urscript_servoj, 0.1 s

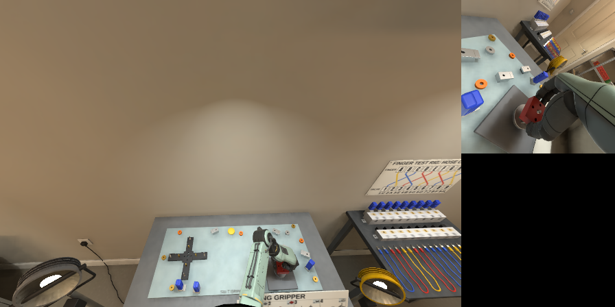R joints 15 7 80 -39 -84 68, 473 -235 102, -22 -2 -98, 11 -99 0, 51, tips 20 20 149, 31 90 150, 9 90 150, -14 51 67. Torso joints 834. Base. Camera 117 6 1069, 80 5 -60, 7 -100 0
servoj([0.2618, 0.1216, 1.3889, -0.6760, -1.4685, 1.1847])
rq_move(143)
set_thumb([0.020, 0.020, 0.149])
set_index([0.031, 0.090, 0.150])
set_middle([0.009, 0.090, 0.150])
set_ring([-0.014, 0.051, 0.067])
set_torso([0.834])
set_base([0.000, 0.000, 0.0000])

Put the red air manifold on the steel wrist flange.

servoj([0.2620, 0.1235, 1.3739, -0.6769, -1.4576, 1.1936])
rq_move(175)
set_thumb([0.022, 0.040, 0.146])
set_index([0.030, 0.080, 0.149])
set_middle([0.008, 0.081, 0.147])
set_base([0.000, 0.000, 0.0001])
